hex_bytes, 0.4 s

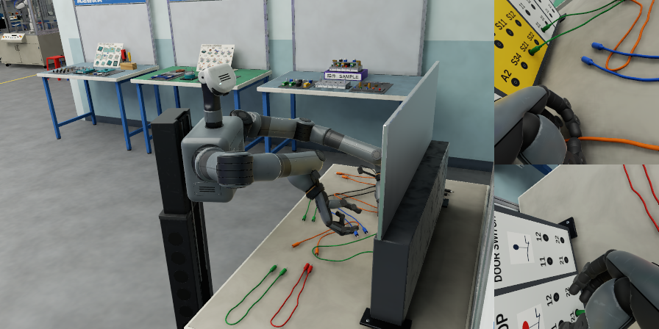R 289 718 1228, 96 23 -14, -27 82 -51, 36, tips 17 20 123, 26 73 125, 6 73 125, -13 40 67. L 478 921 1600, 0 100 1, 8 -1 100, 0, tips 18 -39 105, 25 -53 106, 6 -44 65, -14 -43 57. Base. Camera 921, -2 39 92, 100 6 0

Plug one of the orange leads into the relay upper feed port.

8008008008008008009E7800800800800800800800800800800800800A1386F70D7F47EA421FE67FF7D87F57FF8297FC800800800800800800800800800
